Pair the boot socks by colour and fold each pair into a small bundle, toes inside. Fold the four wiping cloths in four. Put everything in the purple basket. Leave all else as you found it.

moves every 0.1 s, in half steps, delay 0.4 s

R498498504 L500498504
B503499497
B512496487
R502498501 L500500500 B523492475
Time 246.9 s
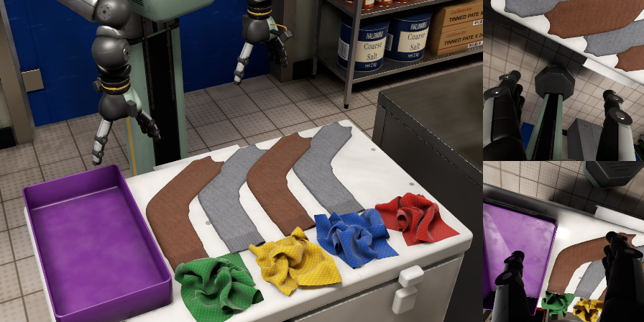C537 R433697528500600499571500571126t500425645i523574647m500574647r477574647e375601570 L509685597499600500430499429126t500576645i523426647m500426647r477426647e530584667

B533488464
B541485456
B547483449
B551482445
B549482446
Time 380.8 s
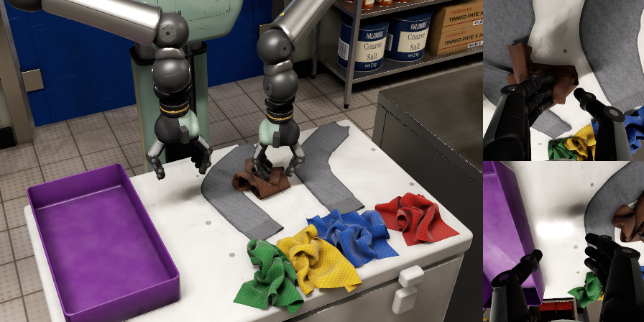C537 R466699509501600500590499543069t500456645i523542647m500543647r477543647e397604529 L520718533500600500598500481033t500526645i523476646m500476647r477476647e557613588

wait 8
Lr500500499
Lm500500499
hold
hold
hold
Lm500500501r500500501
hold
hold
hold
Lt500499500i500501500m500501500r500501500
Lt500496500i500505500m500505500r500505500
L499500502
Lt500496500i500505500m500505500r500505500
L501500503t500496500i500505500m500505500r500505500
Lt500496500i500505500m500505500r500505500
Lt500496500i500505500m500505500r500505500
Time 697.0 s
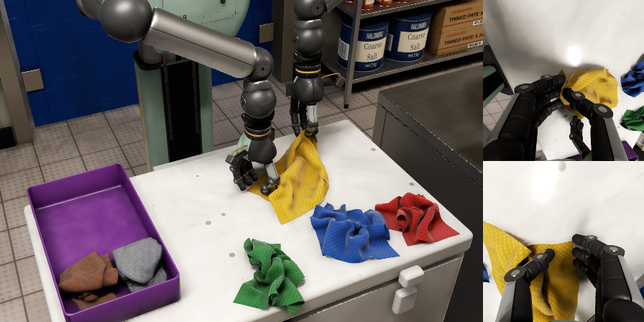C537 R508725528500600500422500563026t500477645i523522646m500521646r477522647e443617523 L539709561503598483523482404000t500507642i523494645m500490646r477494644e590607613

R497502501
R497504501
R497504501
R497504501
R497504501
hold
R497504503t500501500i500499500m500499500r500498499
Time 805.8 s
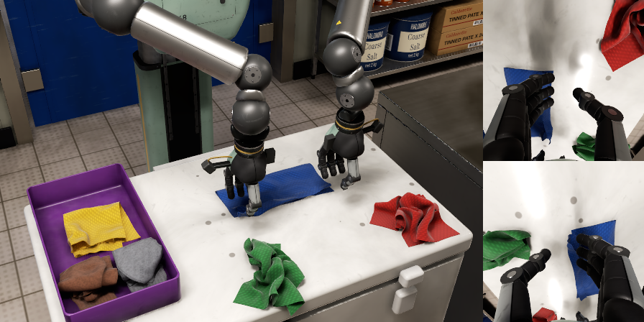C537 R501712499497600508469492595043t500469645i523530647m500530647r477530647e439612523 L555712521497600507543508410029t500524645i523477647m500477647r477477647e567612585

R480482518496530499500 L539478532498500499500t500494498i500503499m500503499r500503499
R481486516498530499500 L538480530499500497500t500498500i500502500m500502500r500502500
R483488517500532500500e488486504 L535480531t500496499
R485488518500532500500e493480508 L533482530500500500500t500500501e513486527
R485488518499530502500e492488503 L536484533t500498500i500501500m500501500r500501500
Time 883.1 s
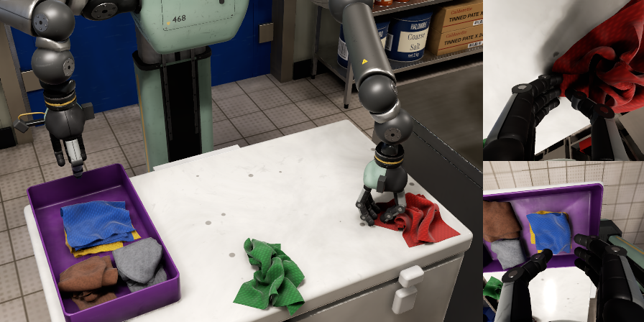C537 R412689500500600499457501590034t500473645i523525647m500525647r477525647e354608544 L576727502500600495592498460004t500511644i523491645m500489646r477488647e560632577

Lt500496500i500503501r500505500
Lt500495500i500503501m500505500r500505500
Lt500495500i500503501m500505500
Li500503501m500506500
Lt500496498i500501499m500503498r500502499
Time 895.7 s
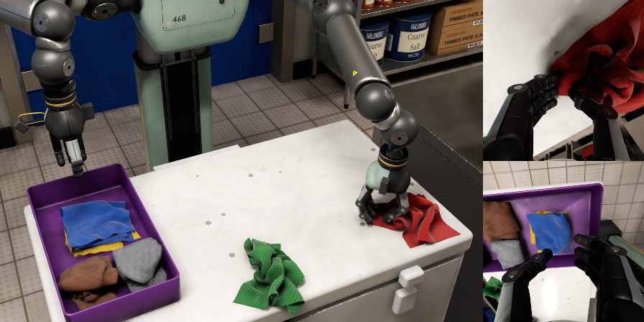C537 R412689500500600500457500590034t500473645i523525647m500525647r477525647e354608544 L576726502497600501591503460012t500515645i523486647m500486646r477485646e551637572

L498500506t500495500i500505500m500505500r500505500
L498502506i500504500m500504500r500505500
L498504506t500499500i500501500m500501500r500501500
L500504506t500496498i500502499m500504498r500501499
Lt500494497i500502499m500505498r500502499
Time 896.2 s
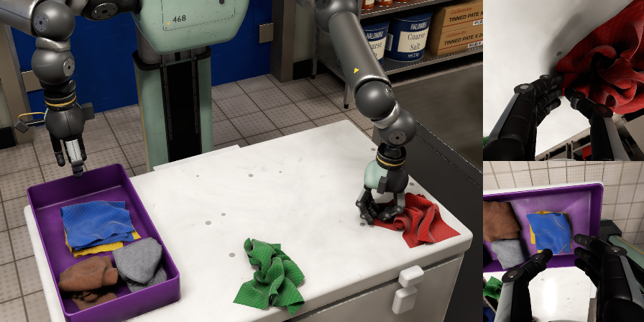C537 R412689500500600500457500590034t500473645i523525647m500525647r477525647e354608544 L576726502497600501591503460000t500509645i523492647m500492647r477490646e552636573

Lt500491496i500504498m500507497r500504498
Lt500489495i500505498m500507497r500505498
hold
L500494506
L497490507
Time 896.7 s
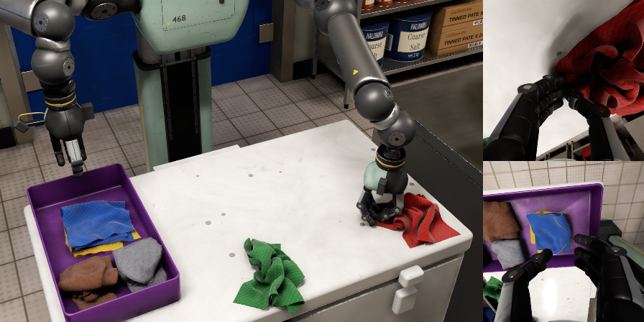C537 R411689500500600499457501590034t500473645i523525647m500525647r477525647e354608544 L575727502497600501591503460000t500507645i523495646m500494647r477494646e551637573

L497484507m500509497
L499482508t500492496
L499480508
L499482508
L500486506
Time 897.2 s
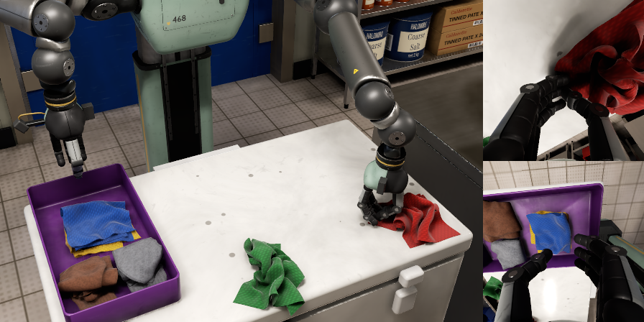C537 R412689500500600500457500590034t500473645i523525647m500525647r477525647e354608544 L575726502497600501591503460000t500504644i523500644m500492647r477499644e552636573

L498492506t500494498i500499501m500508497r500499501
Lt500500499i500496502m500505498r500496502
hold
Li500498501
Lt500498499r500499500
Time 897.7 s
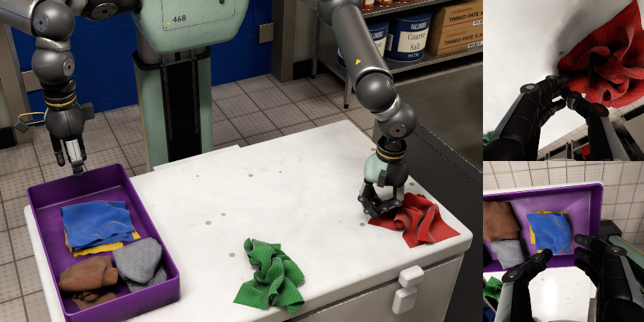C537 R412689500500600500457500590034t500473645i523525647m500525647r477525647e354608544 L575722503497600501591503460000t500504644i523500644m500491648r477499644e553633574

L502502507
L504508506496498499500
L504512506495498496500m500504499
L506510507493500495500
L505510504493500497500
L505510504493500497500
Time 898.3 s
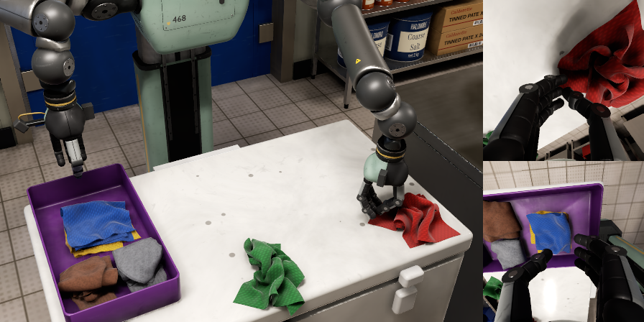C537 R412689500500600500457500590034t500473645i523525647m500525647r477525647e354608544 L575722503497600500591503460000t500507644i523497646m500492647r477495646e555633574

L503508503494500498500
L503502503496500499500
Lt500494497i500502499m500506497r500502499
Lt500490495i500504498m500508496r500504498
Lt500489496m500509497r500504499
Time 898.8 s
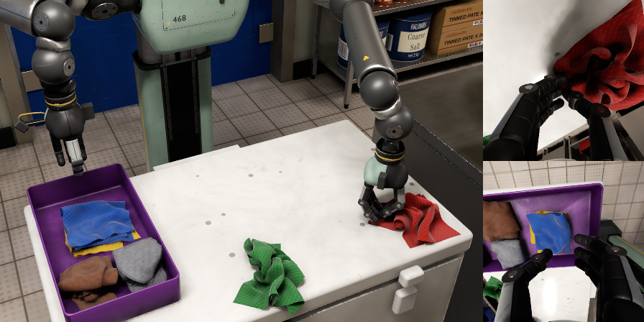C537 R412689500500600500457500590034t500473645i523525647m500525647r477525647e354608544 L576725503500600495592498460000t500507644i523497646m500492648r477495646e561632578

Lt500490496m500509497
Lr500501500
hold
L499498502
hold
hold
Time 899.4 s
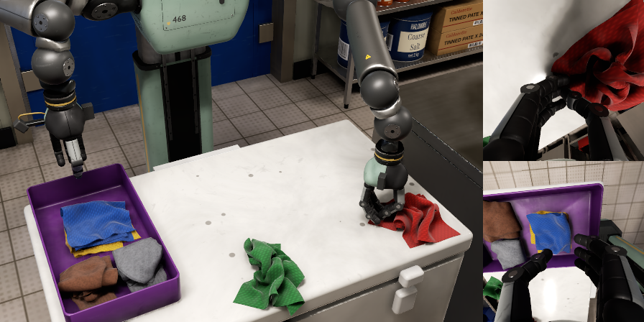C537 R412689500500600500457500590034t500473645i523525647m500525647r477525647e354608544 L577725502501600493592497460000t500504644i523500644m500491648r477499644e563631579

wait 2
Lt500496498i500498501m500508497r500498501
Lt500501500i500496502m500506498r500496502
Lm500505498
L500500504
L500502504r500499500
L500504504t500498499
L500504504
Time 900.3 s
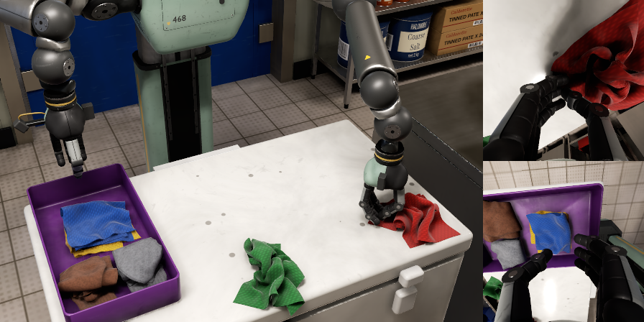C537 R412689500500600500457500590034t500473645i523525647m500525647r477525647e354608544 L577725502501600493592497460000t500505644i523498645m500491648r477497646e562632578

L500504504m500505498
Lt500494497i500502499m500506497r500502499
L500504504t500490495i500504498m500508497r500504498
Lt500489495m500509496
L500502506t500490496m500509497
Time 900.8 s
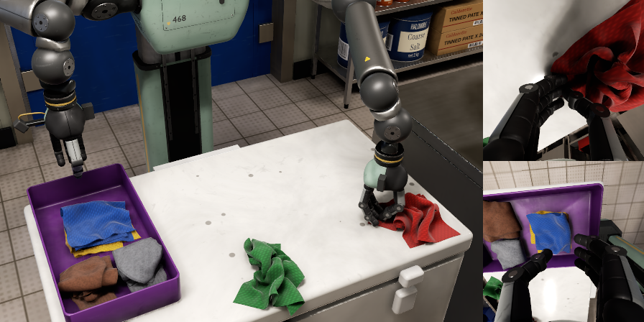C537 R412689500500600499457501590034t500473645i523525647m500525647r477525647e354608544 L577726502501600493592497460000t500506644i523497646m500492647r477496646e562632578

L497504507t500491496r500501500
L494504510
L488504515
L485504516
L482504519
L479504520
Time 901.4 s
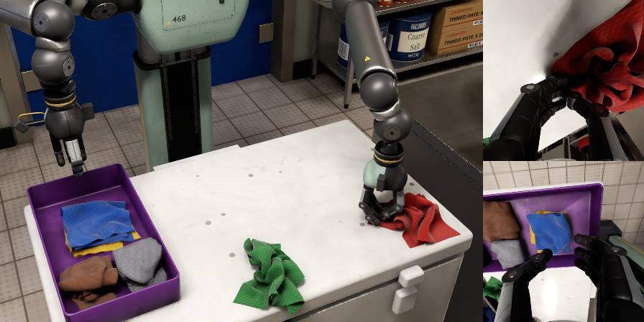C537 R412689500500600500457500590034t500473645i523525647m500525647r477525647e354608544 L576726502501600493592497460000t500504644i523501644m500492647r477499644e563632579

L479504522
L476504523
L475504527
L473504526
L474504524
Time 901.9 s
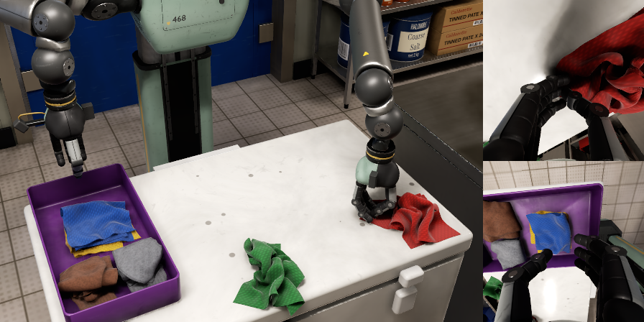C537 R412689500500600500457500590034t500473645i523525647m500525647r477525647e354608544 L572726505501600493592497460000t500504644i523501644m500492647r477499644e567630581

L474504524
L473504526
L473504526
L474504524
L474504524
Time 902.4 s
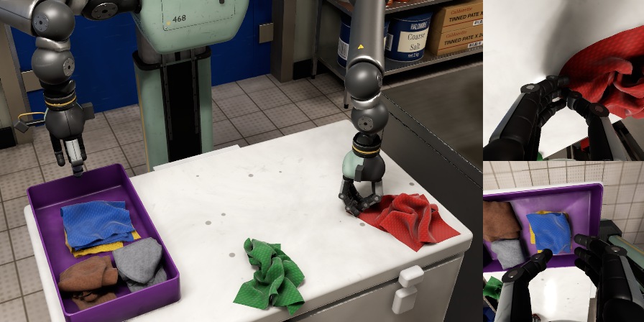C537 R412689500500600500457500590034t500473645i523525647m500525647r477525647e354608544 L566726511501600493592497460000t500504644i523501644m500492647r477499644e572628585

L474504522
L476504523
L476504523
L479504522
L482504519
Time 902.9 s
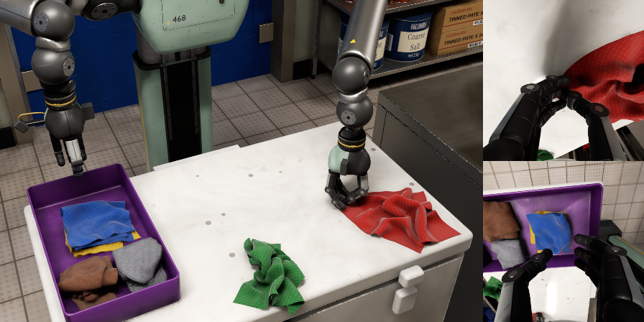C537 R412689500500600500457500590034t500473645i523525647m500525647r477525647e354608544 L558726517501600493592497460000t500504644i523501644m500492647r477499644e575627588

L485504516
L486504514
hold
L497504507
hold
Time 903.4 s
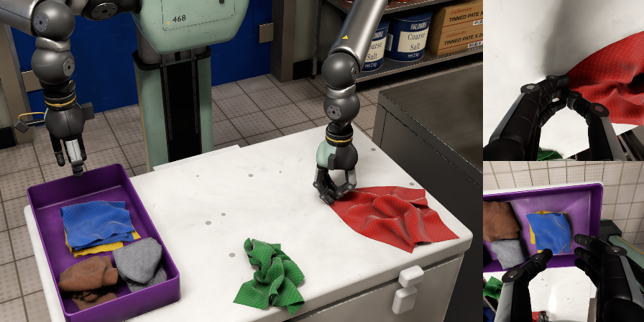C537 R412689500500600500457500590034t500473645i523525647m500525647r477525647e354608544 L552726521501600493592497461000t500504644i523501644m500492647r477499644e577627590

hold
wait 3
L495504507
L487504510
L480504512
L478504513
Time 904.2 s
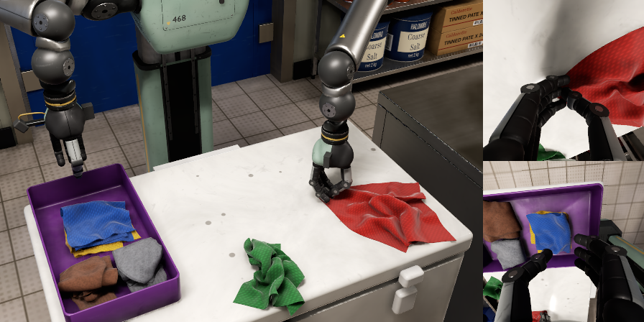C537 R412689500500600499457500590034t500473645i523525647m500525647r477525647e354608544 L551726522500600493592497461000t500504644i523501644m500492647r477499644e577627590

L475504514
L475504516
L475504516
L472504517
L472504517
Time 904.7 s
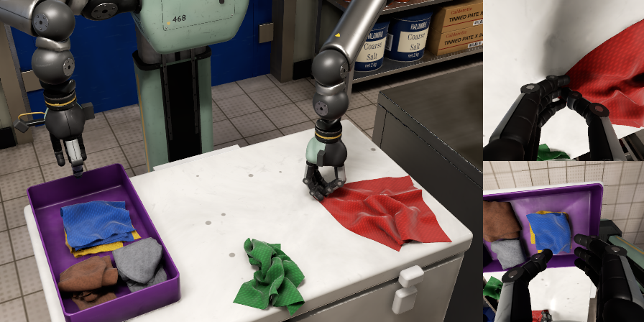C537 R412689500500600499457500590034t500473645i523525647m500525647r477525647e354608544 L547726524500600493592497461000t500504644i523501644m500492647r477499644e577627590

L472504517
L469504518
L469504520
L467504519
L467504519
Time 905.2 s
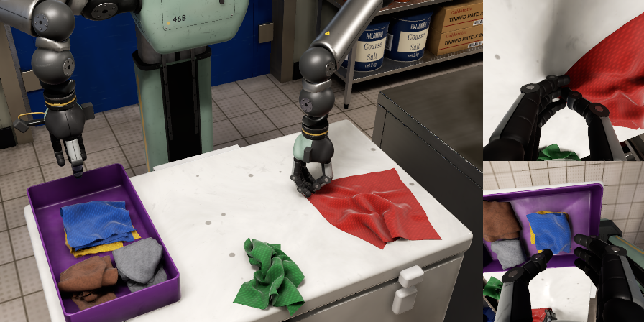C537 R412689500500600500457500590034t500473645i523525647m500525647r477525647e354608544 L539726527501600493592497461000t500504644i523501644m500492647r477499644e576628589

L467504519
L467504519
L467504519
L467504519
L467504519
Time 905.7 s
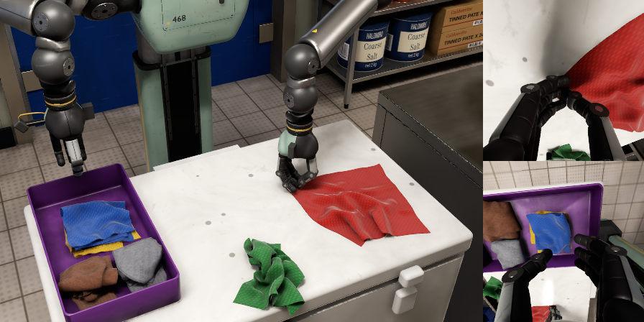C537 R412689500500600500457500590034t500473645i523525647m500525647r477525647e354608544 L531726531500600493592497461000t500504644i523501644m500492647r477499644e575628588

L464504520
L464504520
L467504519
L468504517
L467504519
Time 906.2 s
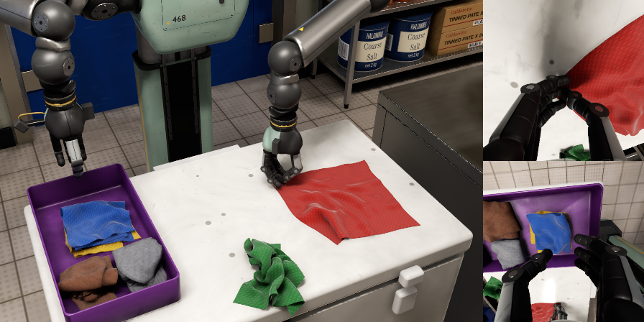C537 R412689500500600500457500590034t500473645i523525647m500525647r477525647e354608544 L521726536500600493592497461000t500504644i523501644m500492647r477499644e572629585

L469504520
L471504519
L469504518
L470504516
L473504515
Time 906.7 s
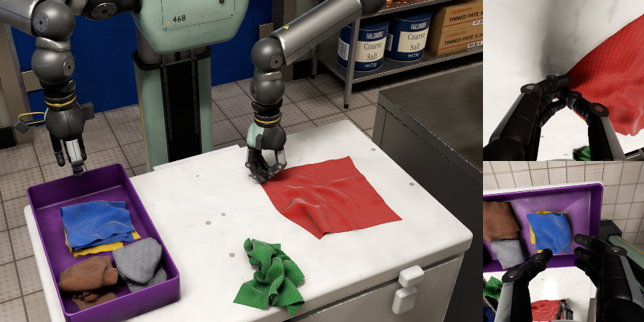C537 R412689500500600500457500590034t500473645i523525647m500525647r477525647e354608544 L513726539500600493592497461000t500504644i523501644m500492647r477499644e569630583

L473502515
L475502516
L477504515
L477502515
L478502513
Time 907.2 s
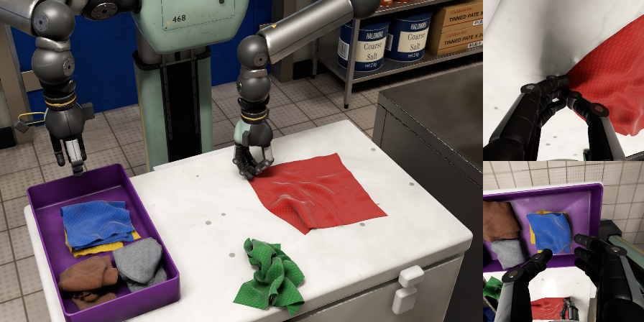C537 R412689500500600499457500590034t500473645i523525647m500525647r477525647e354608544 L505726543500600494592497461000t500504644i523501644m500492647r477499644e565631580

L485504511
hold
hold
hold
R505498504t500497500i500503500m500503500r500503500 L499500504e493492497
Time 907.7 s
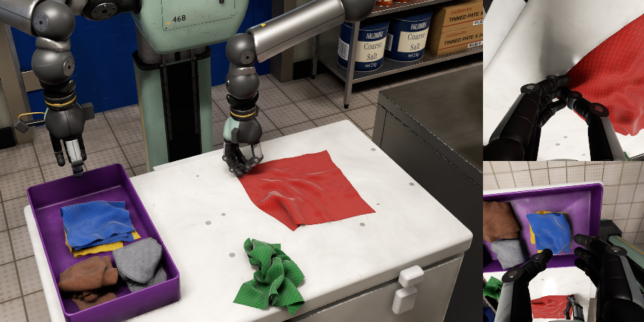C537 R412689500500600500457500590034t500473645i523525647m500525647r477525647e354608544 L499726546500600494592497461000t500504644i523501644m500492647r477499644e562631578

R509498504 L499496504e494482498
R516498504502500501500t500498500i500502500 L501492503e492478499
R521498506 L501488503e492474499
R525498507 L503484503e496476500
R529498507 L501482503e496474500
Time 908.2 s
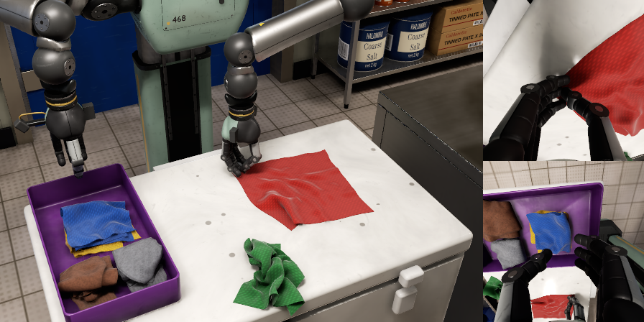C537 R412689500500600500457500590038t500471645i523527647m500527647r477527647e354607543 L499726546500600494592497461000t500504644i523501644m500492648r477499644e561629578

R533500509 L503482503500504500500t500500498i500493501m500503497r500493501e493472502
R538500508 L506480502501508498500t500515501i500481503m500490499r500482502e497472503
R546502509500502500500 L519474501503514499500t500525501i500479502m500485499r500476502e505462510
R556504511 L534470500504518500500t500524502i500477502m500482500r500478502e516460519
R565506514500502500500 L549466500504520500500e529468526
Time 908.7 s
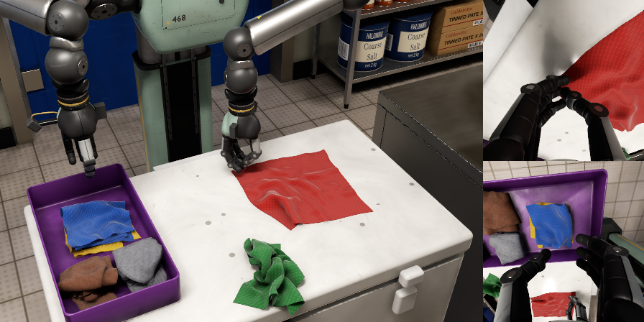C537 R418689501500600500457499590040t500471645i523528647m500528647r477528647e358604541 L499723546500600494592497460000t500504644i523501644m500491648r477499644e560624578

R571508515500502500500 L558466501506520500500i500491500e535472531
R576510514500502500500 L565470499506522500500r500498500
R576512514500502500500 L565476499504522500500
R571512515499502497500 L561484498503522499500
R567512515499504497500 L558492499502522501500
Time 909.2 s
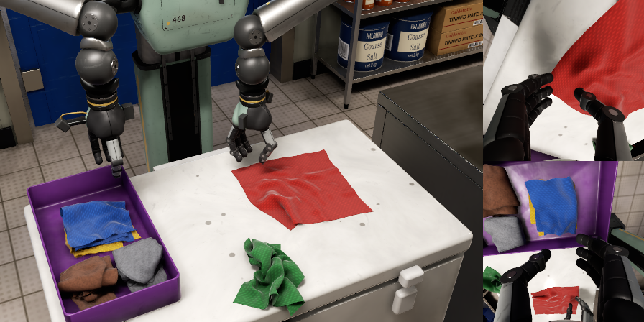C537 R435691504499600501459499591040t500471645i523528647m500528647r477528647e372599534 L509714546500600497584498445038t500528645i523473647m500473647r477473647e565613584

R564512516 L558494499500522500500
R566514517e567494481 L559496497500522500500
R569516516500500500500 L559496497500522500500
R567516515500502500500 L562496496500524500500
R566518517 L562496494501524498500
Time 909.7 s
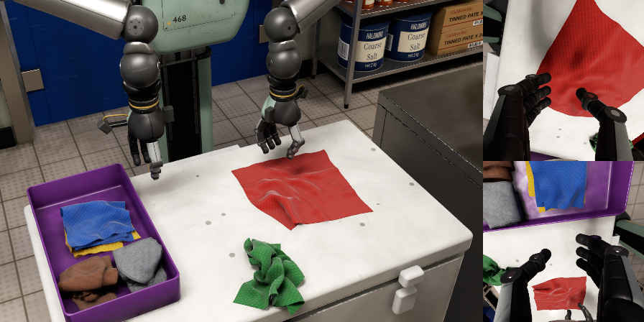C537 R452695507500600500461499592040t500471645i523528647m500528647r477528647e384598529 L524711545500600500572500430040t500530645i523472647m500472647r477472647e572610590

R566518517 L562496494501522498500
R566520517498502499500 L562498494500522500500
R566522519 L565498493500522500500
R566522519500502500500 L567498492500522500500
R562522517e565512499 L563498492500522500500
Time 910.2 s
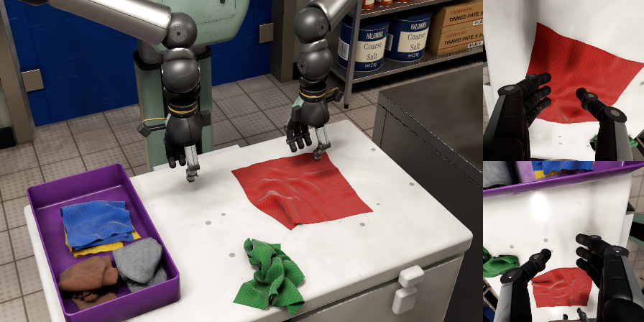C537 R471700511499600501462499592040t500471645i523528647m500528647r477528647e402598524 L540710543500600500555500416040t500530645i523472647m500472647r477472647e579608597

R538514513 L540498496500514500500
R510504506
R497498501
hold
hold
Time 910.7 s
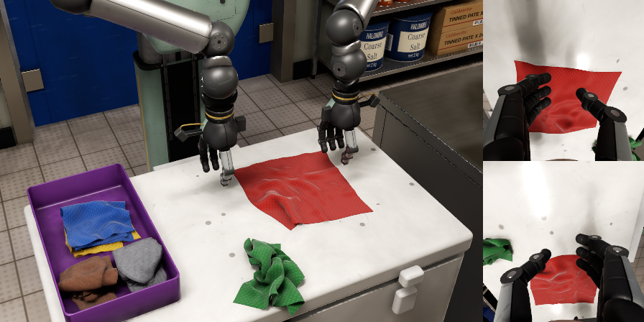C537 R489706515499600501463499593040t500471645i523528647m500528647r477528647e420602522 L558710541500600500537500407040t500530645i523472647m500472647r477472647e583608603

hold
L498500499
R497498501
R496498500
L497498501
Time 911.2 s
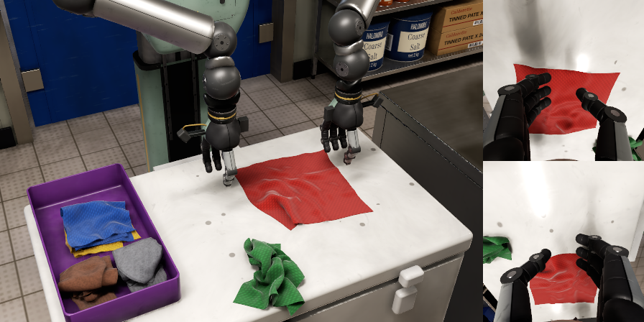C537 R489706515499600500463499593040t500471645i523528647m500528647r477528647e422602522 L558710540500600500536500407040t500530645i523472647m500472647r477472647e584608604

hold
hold
R523510507 L498506499
R546522514 L495514496
R554528515 L496518494502502501500
R549526512503502499500 L498516495
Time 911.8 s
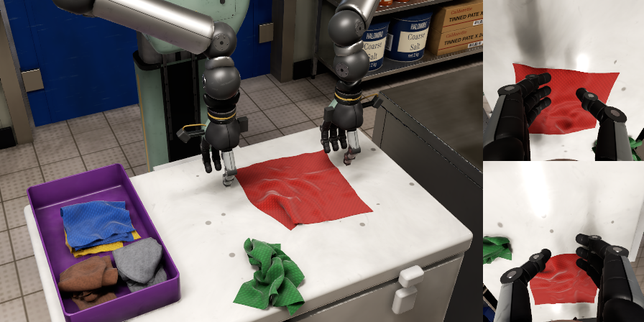C537 R489706515499600500463499593040t500471645i523528647m500528647r477528647e422602522 L558710540500600500536500407040t500530645i523472647m500472647r477472647e584608603

R544524513 L495514496
R536522512 L494514498
R532522512 L494514498503500499500
R526522510500500500500 L496514499
R517522506 L498516499
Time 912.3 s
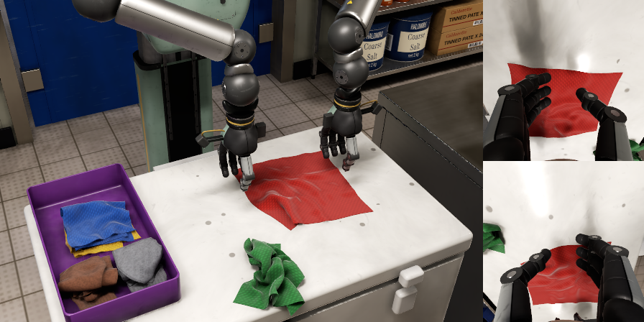C537 R499711517499600501464498593040t500471645i523528647m500528647r477528647e432607523 L557714539499600501536501407040t500530645i523472647m500472647r477472647e582610601

R509520504 L500516500
R504516501 L497516501
R499516502 L497514501500500500500
R497516501 L497514501
R497516501 L497514501
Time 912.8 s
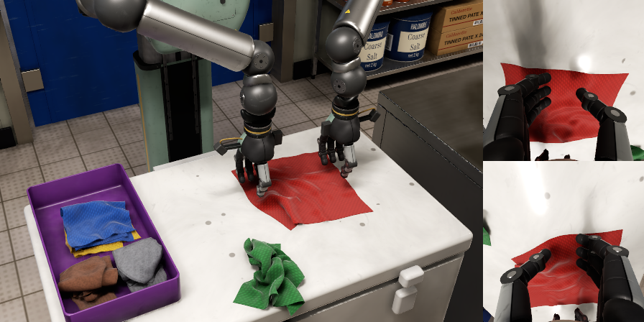C537 R508718519499600502464498593040t500471645i523528647m500528647r477528647e441612524 L557718538500600502535502407040t500530645i523472647m500472647r477472647e581613598

R497514501 L499514502
R497512503 L499512502
hold
R499500502 L497502501
hold
